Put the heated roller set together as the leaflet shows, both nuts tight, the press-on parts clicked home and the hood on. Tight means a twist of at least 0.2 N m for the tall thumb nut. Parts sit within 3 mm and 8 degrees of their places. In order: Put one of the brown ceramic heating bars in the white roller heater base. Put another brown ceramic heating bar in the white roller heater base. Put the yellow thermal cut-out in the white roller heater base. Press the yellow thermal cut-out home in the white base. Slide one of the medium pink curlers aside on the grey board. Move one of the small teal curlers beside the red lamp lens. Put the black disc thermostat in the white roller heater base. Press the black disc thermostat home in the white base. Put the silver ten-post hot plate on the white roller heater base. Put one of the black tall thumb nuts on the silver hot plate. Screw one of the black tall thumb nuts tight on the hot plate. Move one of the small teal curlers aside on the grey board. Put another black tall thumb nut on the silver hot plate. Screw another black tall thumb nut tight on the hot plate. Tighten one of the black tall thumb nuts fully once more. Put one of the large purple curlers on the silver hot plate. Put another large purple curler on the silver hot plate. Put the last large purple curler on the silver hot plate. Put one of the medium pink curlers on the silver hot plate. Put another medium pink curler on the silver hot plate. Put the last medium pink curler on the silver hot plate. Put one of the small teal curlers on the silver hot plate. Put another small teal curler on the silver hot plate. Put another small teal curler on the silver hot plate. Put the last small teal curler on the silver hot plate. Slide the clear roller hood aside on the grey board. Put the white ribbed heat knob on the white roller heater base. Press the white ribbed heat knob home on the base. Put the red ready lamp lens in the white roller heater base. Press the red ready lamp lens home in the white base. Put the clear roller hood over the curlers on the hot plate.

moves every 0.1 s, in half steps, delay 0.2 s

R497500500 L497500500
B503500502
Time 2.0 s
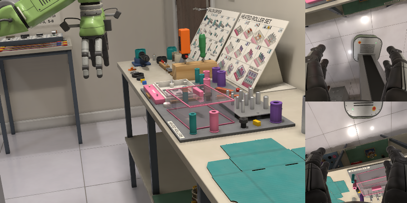C517 R459567545500600500502500600126t518426647i518574647m482574647r482426647e390530522 L451567615500600500498500400126t518574647i518426647m482426647r482574647e378530619

B511500507
B523501514
R507502500 L507502500 B533501520
B542502525
B549502529
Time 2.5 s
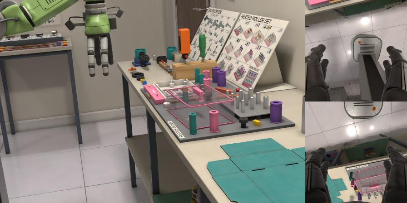C517 R467566548501600500498500600126t518426647i518574647m482574647r482426647e400530523 L456566618501600500502500400126t518574647i518426647m482426647r482574647e385530620

B553502532
B554503533
B553503533
B549502531
B544502527
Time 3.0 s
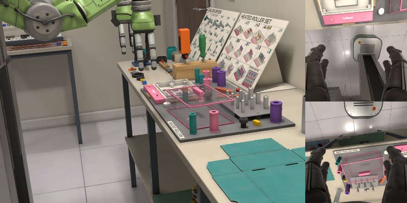C517 R499567563500600500486500599126t518426647i518574647m482574647r482426647e434530529 L480567630500600500514500401126t518574647i518426647m482426647r482574647e407530623

B537502522
B527501516
B516500510
hold
hold
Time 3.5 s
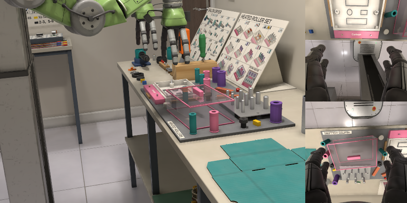C517 R517567574500600500478500598126t518426647i518574647m482574647r482426647e454530535 L493567640499600500522500402126t518574647i518426647m482426647r482574647e420530627

hold
L500498500
hold
hold
hold
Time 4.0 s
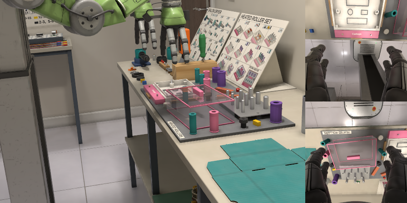C517 R516567574500600500478500598126t518426647i518574647m482574647r482426647e455530535 L492567640500600500522500402126t518574647i518426647m482426647r482574647e421530627

hold
hold
hold
R497504500 L497504500
R500518500e500518500 L500518500e500518500
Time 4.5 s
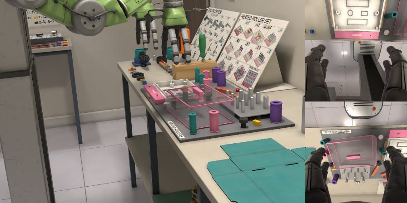C517 R516567574500600500478500598126t518426647i518574647m482574647r482426647e455530535 L492567640500600500522500402126t518574647i518426647m482426647r482574647e421530627

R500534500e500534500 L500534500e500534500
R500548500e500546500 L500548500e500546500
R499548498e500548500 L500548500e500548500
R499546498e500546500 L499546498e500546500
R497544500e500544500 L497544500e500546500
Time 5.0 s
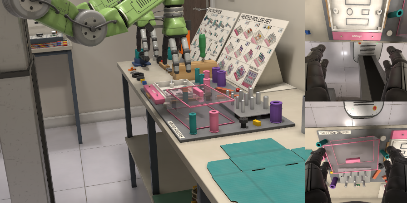C517 R516577574500600500478500598126t518426647i518574647m482574647r482426647e455539535 L493577640500600500522500402126t518574647i518426647m482426647r482574647e421539627

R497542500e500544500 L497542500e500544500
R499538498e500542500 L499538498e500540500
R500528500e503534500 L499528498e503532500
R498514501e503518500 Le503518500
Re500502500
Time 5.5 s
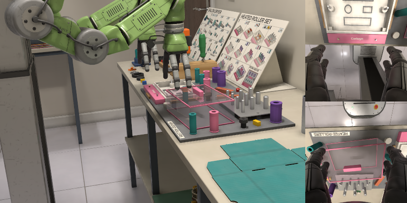C517 R516587574500600500478500598126t518426647i518574647m482574647r482426647e455549535 L492587640500600500522500402126t518574647i518426647m482426647r482574647e421549627

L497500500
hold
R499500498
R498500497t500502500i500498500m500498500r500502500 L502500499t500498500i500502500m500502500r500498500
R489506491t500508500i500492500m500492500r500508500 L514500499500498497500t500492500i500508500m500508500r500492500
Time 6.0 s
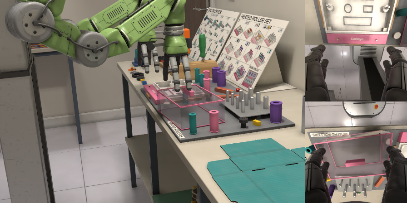C517 R516588574500600500478500598126t518426647i518574647m482574647r482426647e455551535 L492588640500600500522500402126t518574647i518426647m482426647r482574647e421551627

R476514480t500512500i500488500m500488500r500512500 L534498500502496496500t500488500i500512500m500512500r500488500
R459526463t500511500i500489500m500489500r500511500 L562498500503490493500t500489500i500511500m500511500r500489500
R441538449t500508499i500489499m500489499r500511499e435534461 L586496500502486489500t500492500i500509500m500509500r500491500e536510506
R431544441t500505500i500489500m500489500r500511500 L599496500504482485500t500494500i500504500m500504500r500496500
R428546438t500505500i500489500m500489500r500511500 L605496498506480484500t500499500i500503500m500503500r500497500
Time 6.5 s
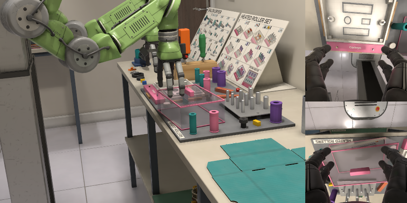C517 R510592568500600500478500598105t518439647i518560647m482560647r482440647e449554532 L503588640503600501527500404106t518561647i518439647m482439647r482561647e428553628

R427550437t500506500i500488500m500488500r500512500 L608496499506480481500t500493502i500521501m500521501r500479501
R427556439t500507500i500489500m500488500r500511500 L608496499508478480500t500502500i500502500m500502500r500498500
R427556447t500508500i500490500m500489500r500510500 L608496499509478481500t500497500i500505500m500505500r500495500
R423558452t500509500i500495500m500495500r500505500 L608498499509478481500t500502499i500491499m500491499r500509499
R418556461t500509500i500496500m500496500r500504500 L608502499509478481500
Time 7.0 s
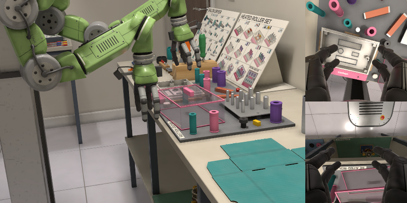C517 R490606551501600501478500598078t518449647i518543647m482543647r482457647e425562520 L532587640516598509545501411089t518556648i518451648m482451648r482549648e449555630

R412550470t500509500 L605508498509480481500
R419540477i500486498m500487498r500514498 L596528500510482483500
R431532483t500501500i500499500m500499500r500501500 L586550500508484484500
R450522489t500501500 L559564500506490488500
R468514493 L529568499503496493500
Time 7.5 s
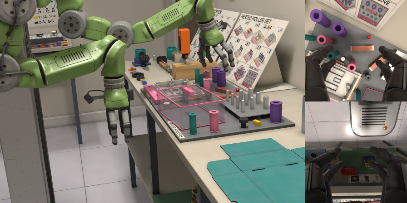C517 R467620542500600500478500598054t518461647i518532646m482532646r482468646e401556503 L563594641526594522563501422096t518557647i518444647m482444647r482556647e473557628

R483506497 L507556500
L498536501499500496500
Rm500501500 L496518501
hold
hold
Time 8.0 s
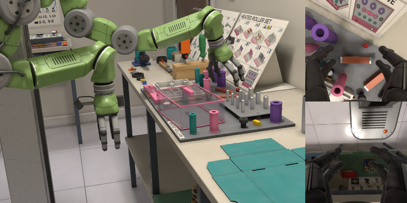C517 R463622541500600500478500598059t518462647i518537647m482537647r482463647e400554497 L567606641528593524565500424097t518557647i518444647m482444647r482556647e473561627

hold
L498500501
hold
Re497508502 L500508500
L500518500500498500500
L499526498
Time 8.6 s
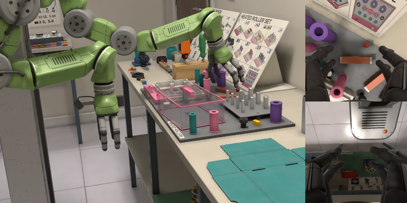C517 R463622541500600500478500598059t518462647i518537647m482538647r482463647e400554498 L567606641529593524564500423097t518557647i518444647m482444647r482556647e473561627

R497500500 L497528500t500496500i500502500m500502500r500498500
L497520500t500494500i500504500m500504500r500496500
L498512501i500504500m500504500r500496500
L498506501i500504500m500504500r500496500
Li500503500r500497500
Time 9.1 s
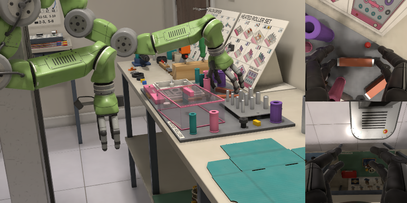C517 R463622541500600500478500598059t518462647i518537647m482538647r482463647e400554497 L567613640528593524565500424092t518553647i518446647m482446647r482554647e473563627

Lt500503500i500501500m500501500r500499500
Lt500496500i500510500m500511500r500490500
L499498498t500487500i500522499m500523499r500477499
L498484501t500479499i500530497m500533497r500467497
L498464501t500504499i500492500m500501500r500499500
L491434501502502499500
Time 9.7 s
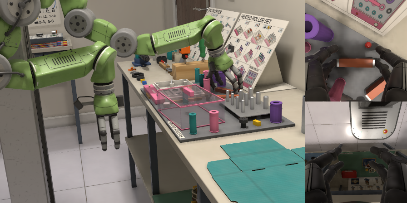C517 R463622541500600500478500598059t518462647i518537647m482538647r482463647e399554497 L567613640528593524565500424063t518543647i518463646m482449647r482550647e473563627

L478416501500504500500
L449422505500512500500t500504500
L415446509500520500500m500503500
L397476510500524500500
L391498512501528502500r500497500
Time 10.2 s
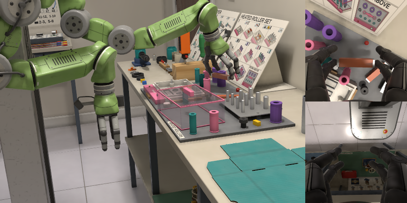C517 R463622541500600500478500598059t518462647i518537647m482538647r482463647e399554497 L562597641530593523561500421082t518550646i518451647m482448646r482552646e469560628

L389512511500530503500m500504500
L391518509500530503500r500496500
L391524509501528502500
R500500500 L397530510501526502500m500504500
L417544508500520503500r500495500
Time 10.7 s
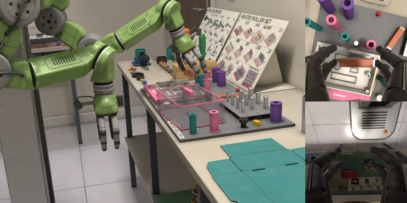C517 R463622541500600500478500598059t518462647i518537647m482538647r482463647e399554498 L533596643536592514538499408083t518550647i518451647m482449646r482552646e439567629

L445554505500514503500m500505501
L472550503501508502500
L491536501
L498518501m500506500r500495500
Lr500494501
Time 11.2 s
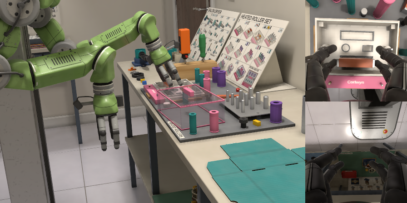C517 R463622541500600500478500598059t518462647i518537647m482538647r482463647e400554497 L514608644537592509522500402083t518550647i518451647m482449647r482551646e417570627

hold
Lm500506500
Lr500493500
L502502499m500507500
L503506498
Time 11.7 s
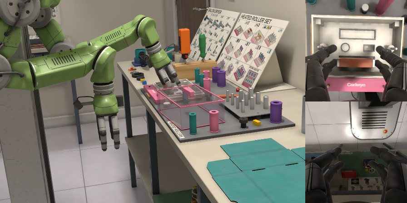C517 R463622541500600500478500598059t518462647i518537647m482538647r482463647e400554497 L514610644537593509522500403083t518550647i518451647m482449647r482551647e417570627

L503506498r500493500
L502504499
L500504500r500492500
Lm500508500
hold
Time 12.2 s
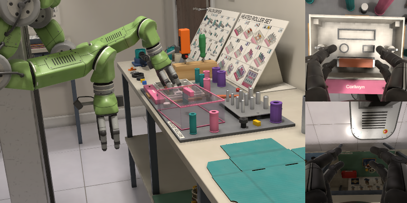C517 R463622541500600500478500598059t518462647i518537647m482538647r482463647e400554497 L514611644537593509522500403084t518550647i518451647m482449647r482551647e417570627

L500502503r500492500
L497502502
L496500501m500508500r500491500
L494500499m500508500
L496500498
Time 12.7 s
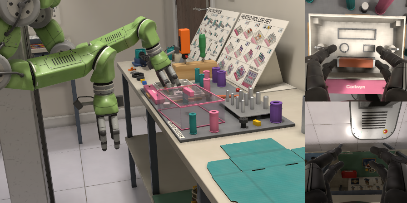C517 R463622541500600500478500598059t518462647i518537647m482538647r482463647e400554497 L514611644537593509522500403084t518550647i518451647m482449646r482551646e417570627

Lr500490500
L497502500
L498502501m500509500
L500502500
L500502500r500490500
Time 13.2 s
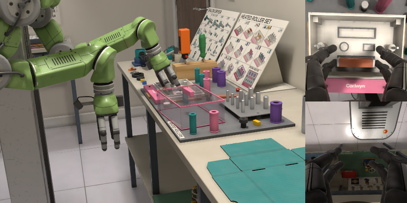C517 R463622541500600500478500598059t518462647i518537647m482538647r482463647e400554497 L514611644537592509522500403084t518550647i518451647m482449646r482551646e416570627

hold
hold
Lt500505500i500494500m500504501r500495501
Lt500506500i500493500m500502501r500497501
Lm500502501r500498501
Lm500501501r500498501
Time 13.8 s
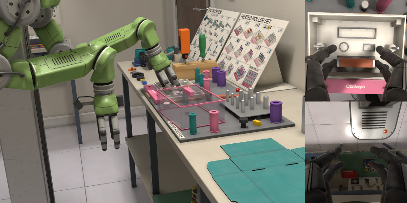C517 R463622541500600500478500598059t518462647i518537647m482538647r482463647e400554497 L514612644537593509522500403089t518553647i518448647m482449647r482551647e416570627

Lm500501501r500499501
Lm500500501r500500501
Lm500499500
Lr500501500
Lm500498499
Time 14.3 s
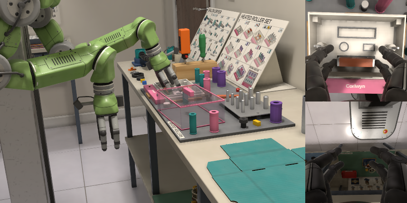C517 R463622541500600500478500598059t518462647i518537647m482538647r482463647e400554497 L514612644537593509522500403096t518556647i518444647m482448648r482552648e416570627

Lm500498499r500502499
Lm500498499r500502499
hold
Lm500499500r500502500
L501492502m500499500
L502478499r500501500
L511464492500502503500t500494500i500504500m500505500r500495500
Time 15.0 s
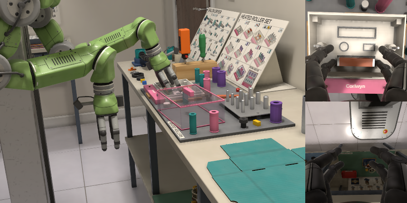C517 R463622541500600500478500598059t518462647i518537647m482538647r482463647e400554497 L514611644537593509522500403096t518556647i518444647m482444647r482556647e417570627

L532454482497506507500t500488500i500510500m500511500r500489500
L550458474497510512500t500489500i500512500m500512500r500489500
L564468466497514517500t500493500i500512500m500512500r500489500
L571476461497516517500t500496500i500512500m500512500r500489500
L572478460497518517500t500497500i500512500m500512500r500488500
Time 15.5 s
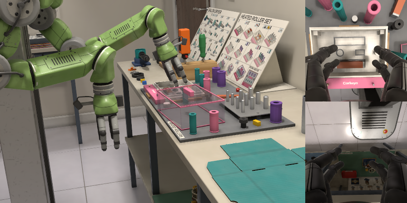C517 R463622541500600500478500598059t518462647i518537647m482538647r482463647e400554497 L523601638530595505515500401073t518544647i518456647m482456647r482544647e433567629

L572478460498518518500t500495500i500512500m500512500r500488500
L571478459498518518500t500492500i500512500m500512500r500488500
L571482459499518516500t500488500i500512500m500511500r500488500
L571490459499518516500t500488500i500506500m500505500r500494500
L568502461499516516500t500488500i500505500m500504500r500495500
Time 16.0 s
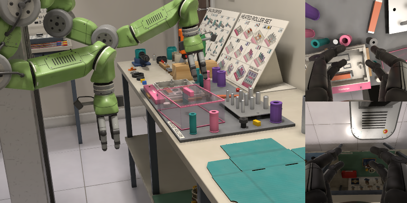C517 R463622541500600500478500598059t518462647i518537647m482538647r482463647e400554497 L543596627513599500498500400045t518534647i518473647m482474647r482527647e462556628

L565518463501514514500t500493498i500512497m500512497r500488497
L553534471503512510500t500499500i500502500m500502500r500498500
L533546481501508504500t500497499i500504499m500503499r500496499
L514548492t500488497i500513495m500513495r500487495
L502536499t500498501i500497501m500497501r500503501
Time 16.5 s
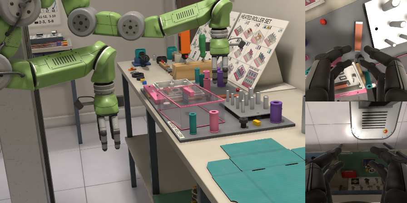C517 R463622541500600500478500598059t518462647i518537647m482538647r482463647e400554497 L558601618500600501486501401026t518524646i518482646m482482646r482518646e481548624

L498522501
Lt500505502
hold
L498500501500500500500
hold
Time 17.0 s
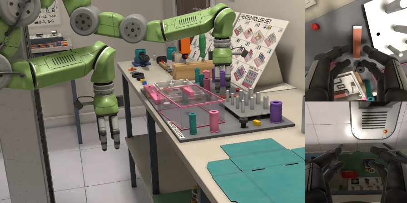C517 R463622541500600500478500598059t518462647i518537647m482538647r482463647e400554497 L559607617500600500486500401026t518521647i518479647m482479647r482521647e483550624

hold
hold
hold
L496498501
hold
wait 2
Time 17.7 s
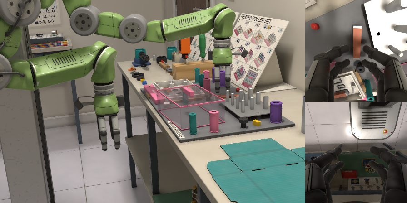C517 R463622541500600500478500598059t518462647i518537647m482538647r482463647e400554497 L559607617500600500486500401027t518521647i518479647m482479647r482521647e483550624

L497508500
L498520497500498500500
L499526498
L498526501t500497500i500503500m500503500r500496500
L498520501t500495500i500506500m500505500r500494500
L498512501t500495500m500505500
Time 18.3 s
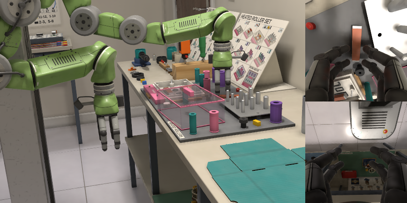C517 R463622541500600500478500598059t518462647i518537647m482538647r482463647e400554497 L559611617500600500487500401027t518521647i518479647m482479647r482521647e483552624

Lt500496499i500506498m500506498r500494498
Lt500490496i500514494m500515494r500485494
Lt500487494i500519491m500519491r500480491
Li500517493m500518493r500482492
L497496500t500487495i500519492m500519492r500480491
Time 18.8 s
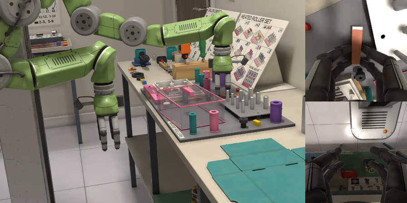C517 R463622541500600500478500598059t518462647i518537647m482538647r482463647e400554497 L559614617500600500487500401016t518516646i518484646m482484646r482516646e482553624

L498484501500498500500t500486494i500521491m500521491r500478490
L498474504500492500500t500485494m500522491
L501472509500474500500
L501476512500456500500m500521491
L503482515500446500500
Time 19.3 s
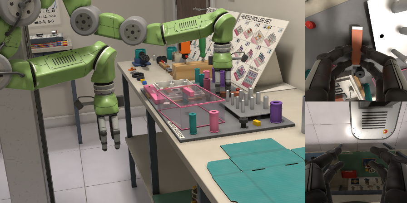C517 R463622541500600500478500598059t518462647i518537647m482538647r482463647e400554497 L559611618500600500492500400014t518515646i518485646m482485646r482515646e482552624

L504488516500444500500
L504494516500444500500t500487494i500520491m500519491r500480491
L504502516499446498500
L501516512500456500500t500487495i500519492m500519492
L500522507500468500500
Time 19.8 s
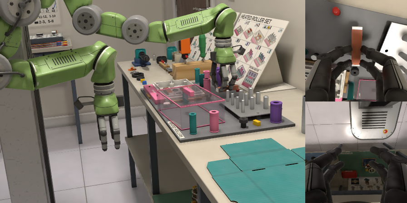C517 R463622541500600500478500598059t518462647i518537647m482538647r482463647e400554497 L561608622500600500546500411014t518515646i518485646m482485646r482515646e484552626

L500522503500482497500
L498522501
L497514500500500500500
hold
hold
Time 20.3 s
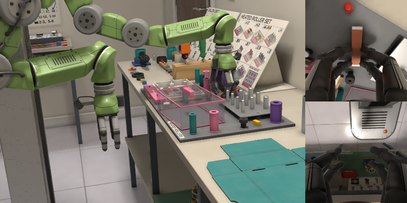C517 R463622541500600500478500598059t518462647i518537647m482538647r482463647e400554497 L561614623500600500560500420015t518515646i518485646m482485646r482515646e484554626

Li500518493m500518493r500481492
Lt500491496i500514495m500514495r500486494
Lt500497499i500505499m500505499r500495499
Lt500501500i500500499m500500499r500501500
Lt500501500i500499500m500499500r500501500
Lt500502500i500498500m500499500r500501500
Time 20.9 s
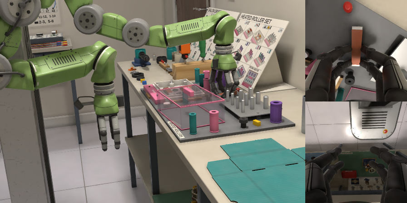C517 R463622541500600500478500598059t518462647i518537647m482538647r482463647e400554497 L561614623500600500560500420016t518516646i518484646m482484646r482515646e484554626

Lt500502500i500498500m500498500r500502500
hold
hold
L498496501t500501500i500498500m500499500r500502500
L498482501500498500500t500501500m500498500r500502500
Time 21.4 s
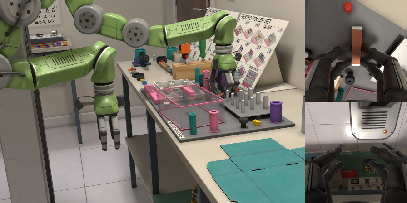C517 R463622541500600500478500598059t518462647i518537647m482538647r482463647e400554497 L561614623500600500560500420022t518519646i518481646m482481646r482519647e484554626

L497466502500492500500t500501500
L497466502502472496500t500501500i500499500
L498474501504452495500
L498482501506444495500
L498486501508440497500
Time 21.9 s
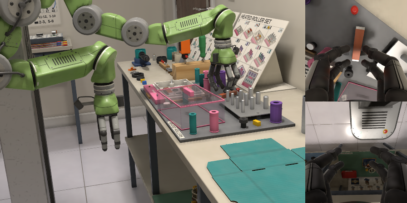C517 R463622541500600500478500598059t518462647i518537647m482538647r482463647e400554497 L561608623502600502575499433025t518521646i518480646m482479646r482521647e483554626

L500488503508438497500
L501488504508438497500
L500490507508440497500
L500492507507440500500
L500496507507446500500
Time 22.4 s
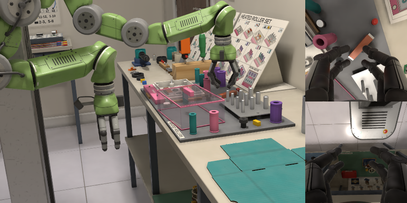C517 R463622541500600500478500598059t518462647i518537647m482538647r482463647e400554497 L562605624502599510599499485025t518521646i518479646m482479646r482521647e484554624

L500498507507454500500t500503500i500497500m500497500r500503500
L499500506506466501500t500509500i500491500m500491500r500509500
L499500506503476500500t500514500i500486500m500486500r500514500
L500498503501482502500t500516500i500483500m500483500r500517500
L498500504501484502500t500517500i500482500m500482500r500518500
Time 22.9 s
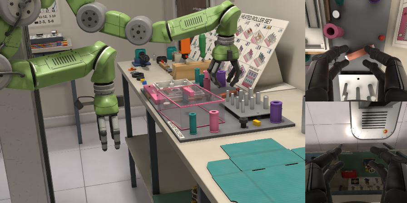C517 R463622541500600500478500598059t518462647i518537647m482538647r482463647e400554497 L562604626497599515597500525042t518529647i518472646m482472646r482528647e488552623

L499500506503482500500t500517500i500482500m500482500r500519500
L501500504503482500500t500517500i500482500m500483500r500518500
L500500503503482500500t500511500i500488500m500488500
L498500504503482500500
L498500504500482500500
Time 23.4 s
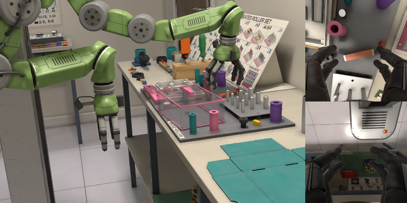C517 R463622541500600500478500598059t518462647i518537647m482538647r482463647e400554497 L562605627493598517591500541094t518555647i518446647m482446647r482555647e490550623

L499500506500482500500
L502500506503482500500
L499500506503484500500
L498502504501486502500
L498504504501488502500
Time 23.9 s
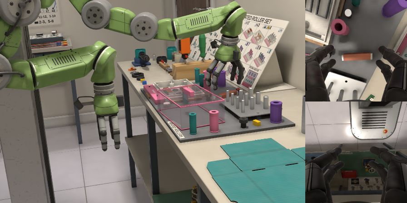C517 R463622541500600500478500598059t518462647i518537647m482538647r482463647e400554497 L562605628489598517583500555097t518556647i518444647m482444647r482556647e492549624

L500506503
L498504501
L497502500
hold
L498500501
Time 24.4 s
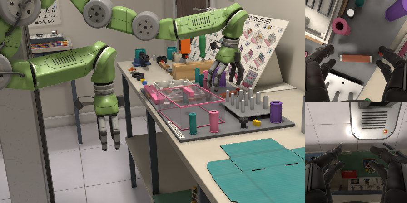C517 R463622541500600500478500598059t518462647i518537647m482538647r482463647e400554497 L562607629487598517580500560097t518556647i518444647m482444647r482556647e493549624

hold
L498500501
L498508501
L498518501
L498524501
L498526501t500496500i500502500m500503500r500498500
